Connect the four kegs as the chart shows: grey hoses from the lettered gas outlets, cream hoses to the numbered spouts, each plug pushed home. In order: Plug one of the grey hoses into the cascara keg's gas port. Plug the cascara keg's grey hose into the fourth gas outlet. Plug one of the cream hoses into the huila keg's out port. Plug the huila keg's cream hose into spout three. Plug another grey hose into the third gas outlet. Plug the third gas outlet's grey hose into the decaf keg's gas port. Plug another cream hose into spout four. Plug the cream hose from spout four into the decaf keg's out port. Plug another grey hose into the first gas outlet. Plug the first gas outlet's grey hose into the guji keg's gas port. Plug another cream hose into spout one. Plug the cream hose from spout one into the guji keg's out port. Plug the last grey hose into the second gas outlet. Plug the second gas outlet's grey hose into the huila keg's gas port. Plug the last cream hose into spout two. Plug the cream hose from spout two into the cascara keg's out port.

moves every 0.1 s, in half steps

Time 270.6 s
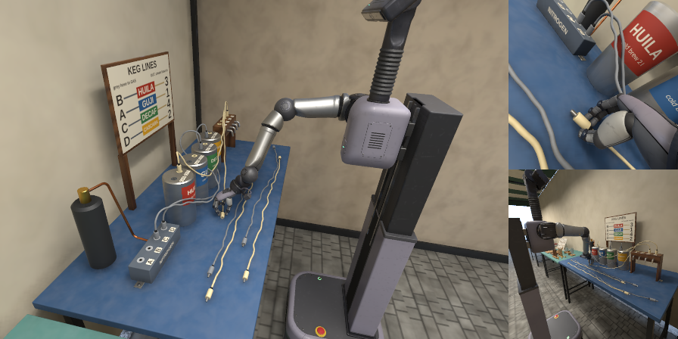C529 R475682479497600491400497501014t513526605i520552606m505552605r491534556e535582517

Rt500500499i500500499m500496501
Rm500495500
Rm500495500
R501498498t500501500m500499499
Rt500508498i499497499m500498498r500500499
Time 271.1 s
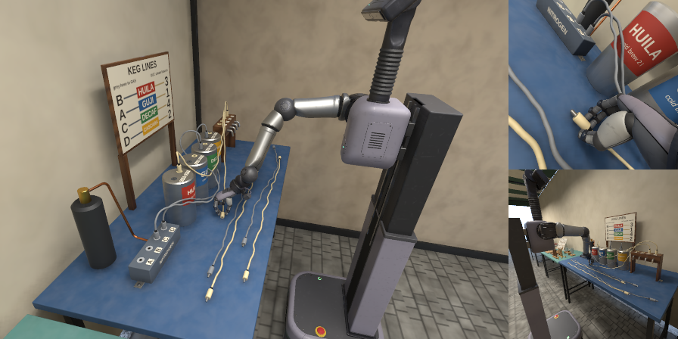C529 R475682479496600492400496501013t513524604i520552605m505547606r491534556e535582517

Rt501514496i499494499m500496497r500500497
Rt501516495i499493498m499493496
Rm499493497
Rr500500498
Rr500500498
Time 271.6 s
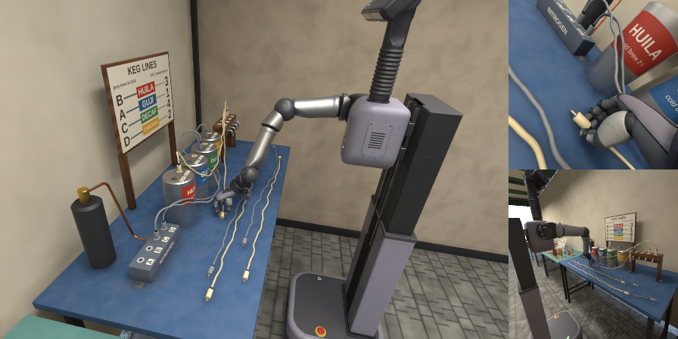C529 R475682479496600491400496501010t513527604i520551605m505547605r491534553e535582517

Rr500500498
Ri499493498m500493497r500500498
hold
Rr500500498
R501494498
R503488500
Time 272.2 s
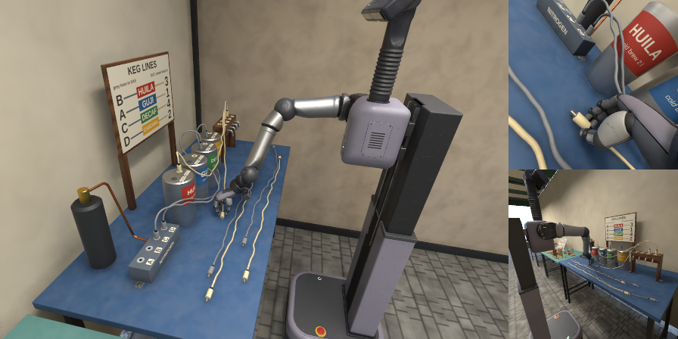C529 R475682479496600491400496501010t513527604i520550605m505547605r492534549e535582517

R503476502502500501500t502515495r500501498
R507462508503498502500
R512444517508494506500e501450528
R522430530514490508500e506432538
R530414546520488513500r500501499e512416547
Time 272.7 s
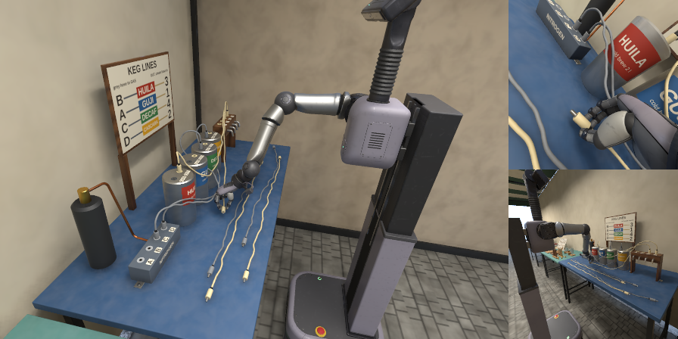C529 R477674481494600495400494499009t513527604i520550605m505547605r491535547e535575521

R539404555526484515500e519404550
R545400563529482518500e527400551
R546396565531480519500
R547396567533480520500
R547396567533480520500
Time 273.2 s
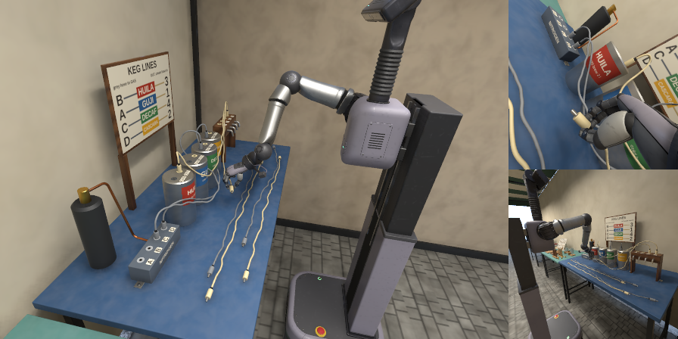C529 R484655493482598512402484485009t513527604i520550605m505547605r491536546e540557530

R546402565531482519500
R542408560527484518500
R533426548522486514500
R526444535517490511500
R515466519
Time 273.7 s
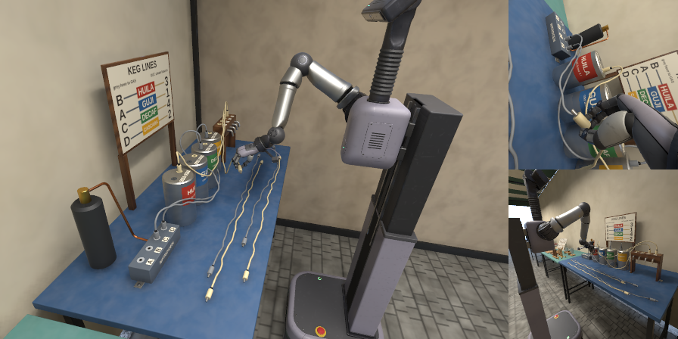C529 R491639504470592526407477471009t513527604i520550605m505547605r491536546e549541536

hold
hold
hold
hold
R498488506505496504500
R493476515508492509500
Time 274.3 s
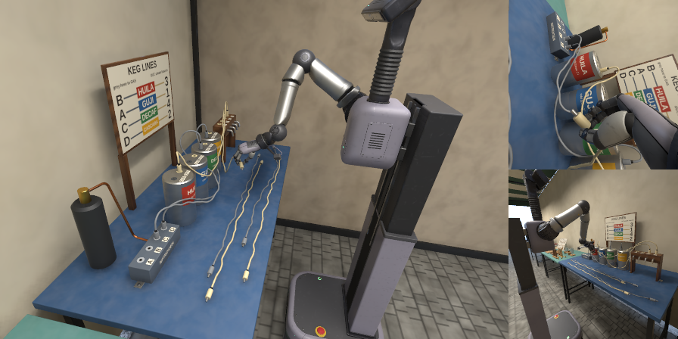C529 R492637506468591528408477469009t513527604i520550605m505547605r491536546e550539536

R487454530517484518500e527480524
R481434544523478523500e540472533
R477414556530474530500
R474404563533470533500
R472398566535468537500
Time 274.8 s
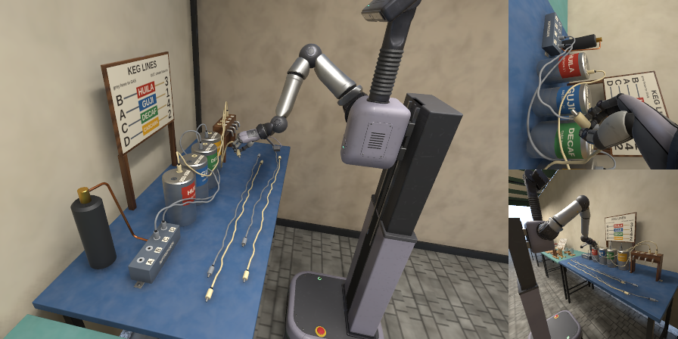C529 R488624514451580535417470453009t513527604i520550605m505547605r491536546e558534541

R470398568536466538500
R471396571536466538500
R471396571536468538500
R471398571538468536500e577504564
R466400570538468536500e572516563
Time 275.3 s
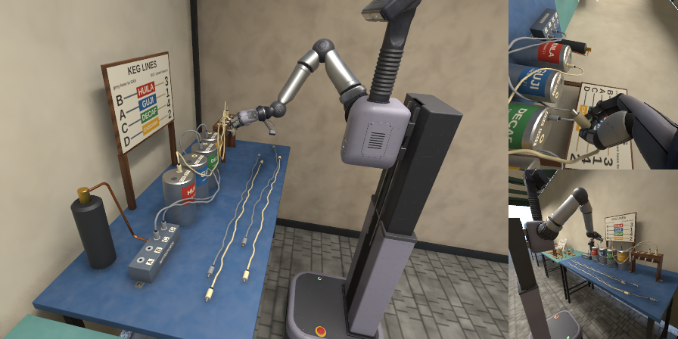C529 R482604528426556538438466429009t513527604i520550605m505547605r491536546e573530551

R456412564538472532500e551522552
R443428557538478526500
R425450546538488519500
R408470535540498513500
R395484525540504508500
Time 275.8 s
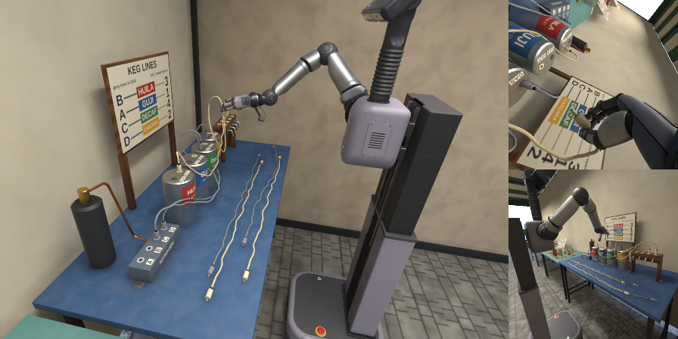C529 R470590540414533538453478414009t513527604i520550605m505547605r491536546e576533556

R391494517539506505500
R399510513533504503500
R414526510527498501500
R441550508519492495500
R465566509510486490500
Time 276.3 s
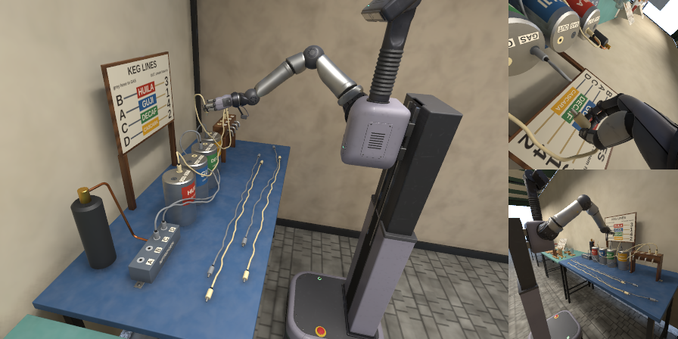C529 R452592544414523545453497412009t513527604i520550605m505547605r491536546e561537548

R485564506505486491500e482558527
R495554506500486493500e491550528
R500532503e497532520
hold
hold
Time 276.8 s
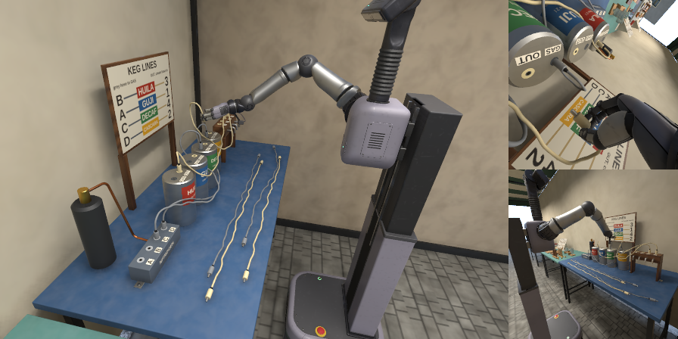C529 R449602545412527539460500408009t513527604i520550605m505547605r491536546e558546552

R502500497
hold
hold
R505522496502500507500
R508548493505500514500
R510580493507500523500
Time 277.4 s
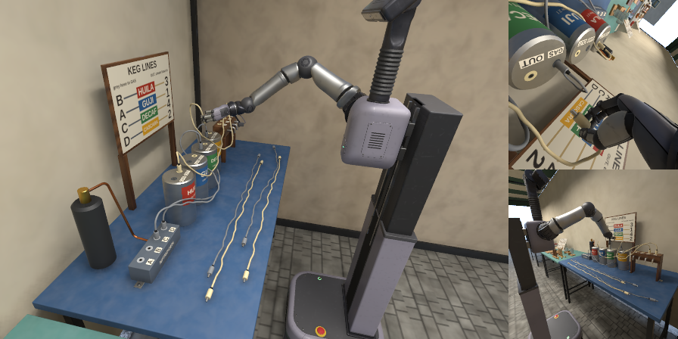C529 R450605545411525538460500408009t513527604i520550605m505547605r491536546e557547552

R513596493510500530500
R514598495510500530500
R514590495508500529500
R509566495507500520500
R506544495
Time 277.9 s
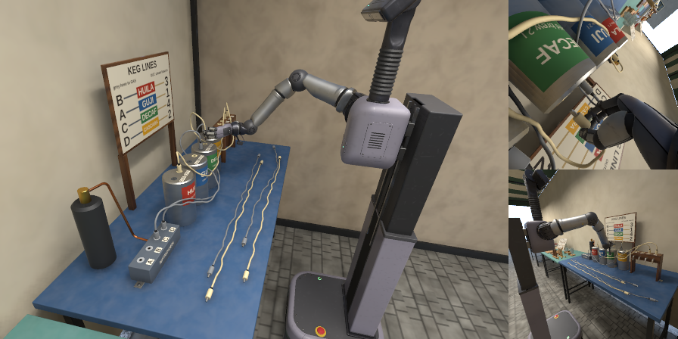C529 R452622544408506539461498408009t513527604i520550605m505547605r491536546e551561551

R505526496
R502516497
R502514497
R502512497
R502510497
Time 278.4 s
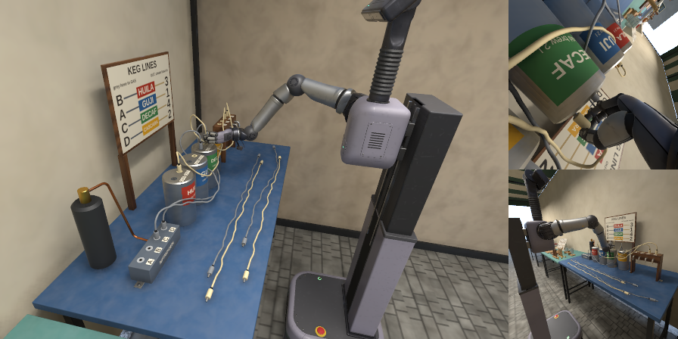C529 R452626544408504539460498408009t513527604i520550605m505547605r491536546e549565550

R501510498
R501510498
hold
hold
R501500498
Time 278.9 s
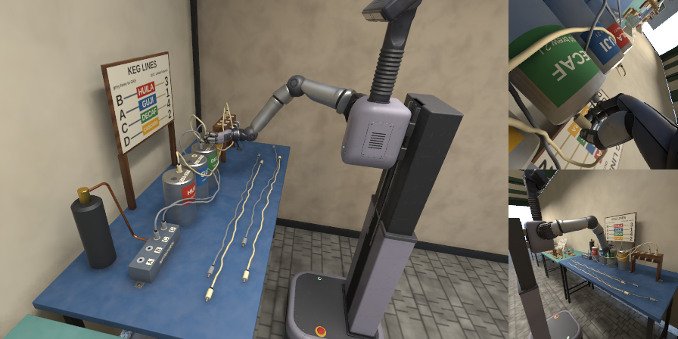C529 R452626544408503539461498408009t511527604i520550605m505547605r491536546e549566550

R503492500
R503480500e510486510
R500468500
R501458498
R502458497
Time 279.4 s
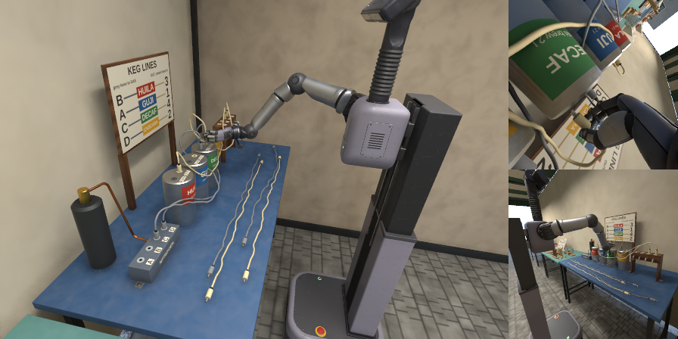C529 R452623544408504539460498408009t512527604i520550605m505547605r491536546e551563551

R502470497
hold
hold
R501496498
hold
hold
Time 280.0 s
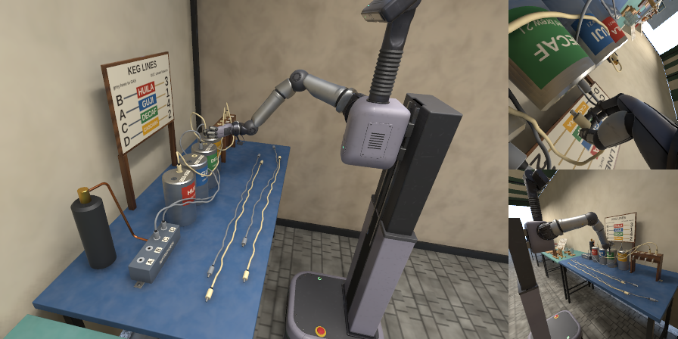C529 R452619544408504539460498408009t512527604i520550605m505547605r491536546e552560552

R500510497496500502500
R500522497493502502500
R500530497
R500528497496500502500
R501524498499500502500
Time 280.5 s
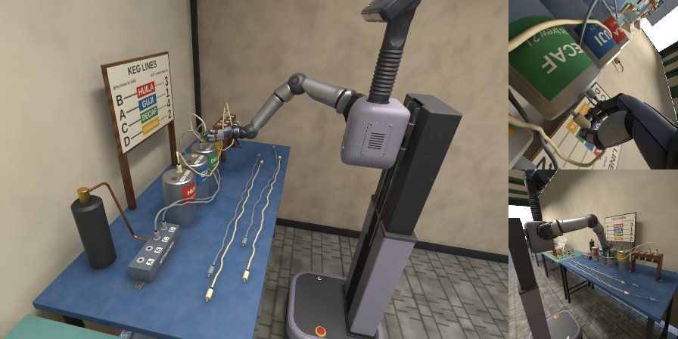C529 R452623544408504540460495408009t512527604i520550605m505547605r491536546e550564551

R501516498
R501514498
R501512498
R501510498
R501508498
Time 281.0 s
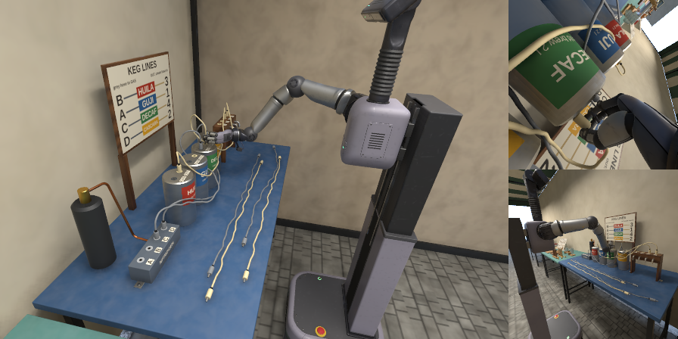C529 R452626544408504540460494409009t512527604i520550605m505547605r491536546e549567551

hold
hold
hold
R501508498
R501512498
hold
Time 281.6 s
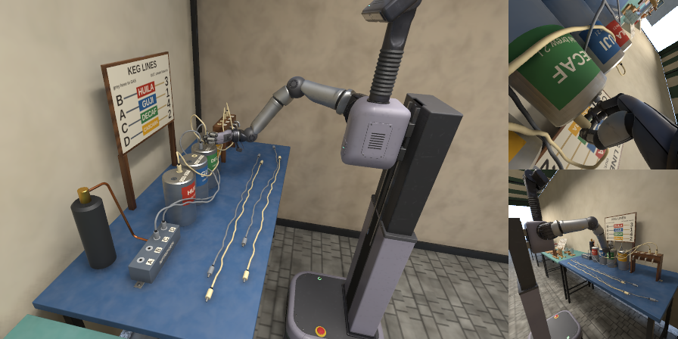C529 R452627544408503540460494409009t512527604i520550605m505547605r491536546e549567551

hold
hold
R502514501494500501500t502517494i498492497m500492496
R504520505490500503500t503518494m500491496
R502526507486500505500
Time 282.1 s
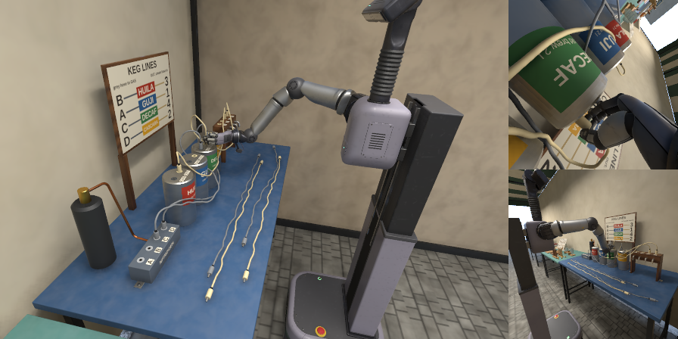C529 R452627544408503540460492409009t511527604i519550605m505547605r491536546e549569550

R504530508488500503500
R504534505489500501500
R502534504490500500500
R501536506
R502536507
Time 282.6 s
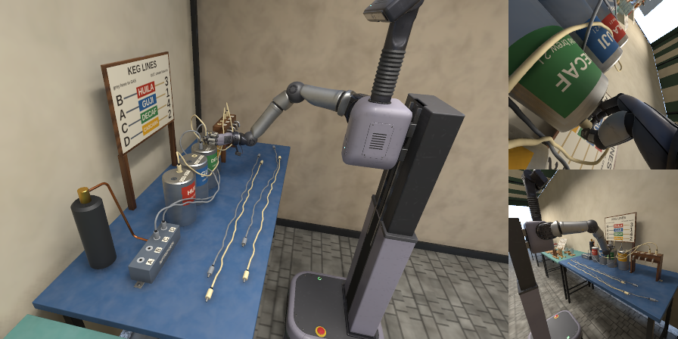C529 R452628545408501539461483409009t510529604i519551605m505549606r491536546e548573550

R504536508496502495500
R504534508
hold
R505526506500500493500
hold
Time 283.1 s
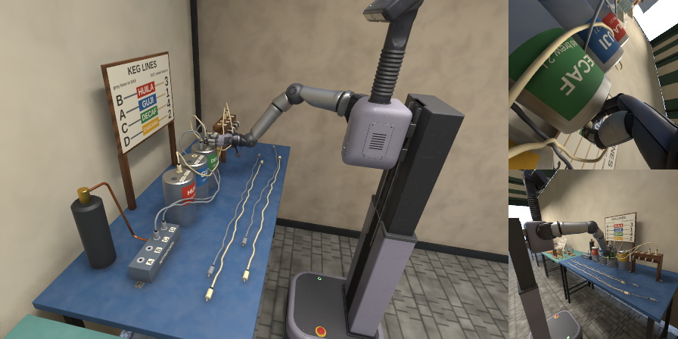C529 R452629545408501540461481410009t510530603i519552605m506550607r491536546e548574550

hold
hold
R503510500510500490500
R503496492517500488500
R502490491520500487500
R503488492517500491500i499489497m499488494
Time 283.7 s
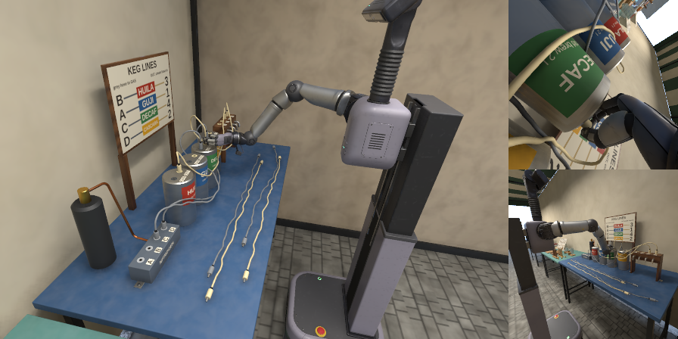C529 R452629545408503540460488409009t511529604i519552605m506549606r491536546e549571550

R502488494512500494500t502510496i499493498m499493496r500500502
Rt501500499i500500499m499502498r500498505
Rt500493500i500505499m500508499r500498508
Rt500493501i500506500m500509500r500499507
Rt499493501
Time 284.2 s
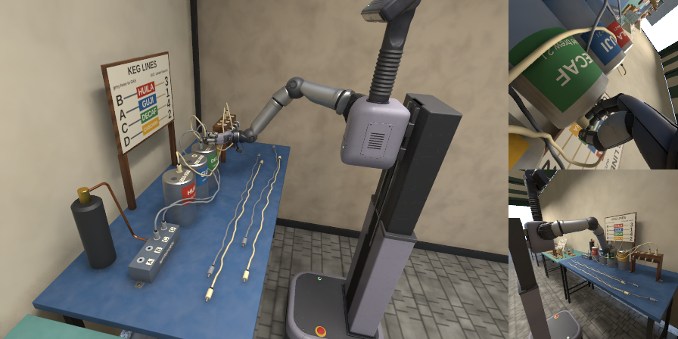C529 R452627544408503540460494409019t513524604i520556605m506555605r492534554e549568550

Rt500497500
Rt500499500
R502500497
R512498494e509500512
R524498488e513492515
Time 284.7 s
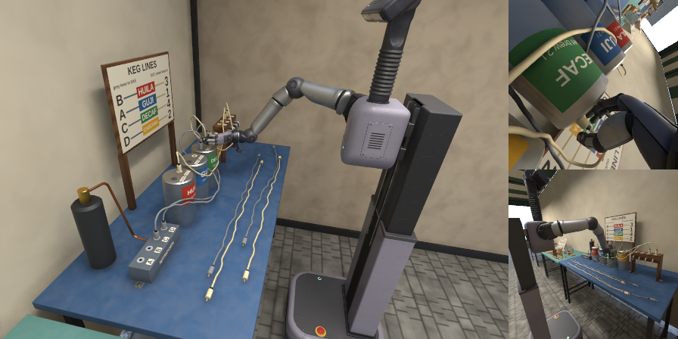C529 R452628544408503540460494409025t512521604i520558605m506558605r491534555e549568550

R541488483
R554476476500500500500
R568454471
R573436468
R569432470
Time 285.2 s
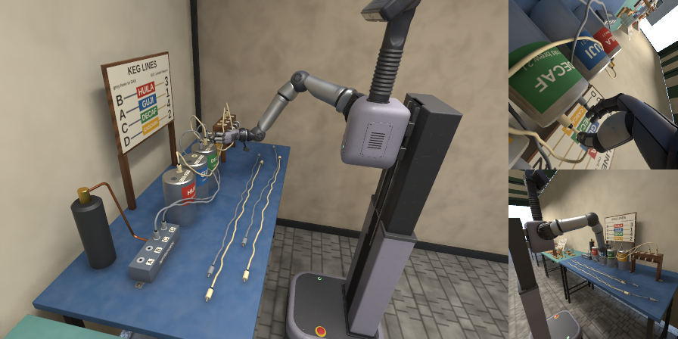C529 R462622540408504540460494409025t512521604i520558605m506558605r491534555e555560555

R557438475
R538458484
hold
hold
hold
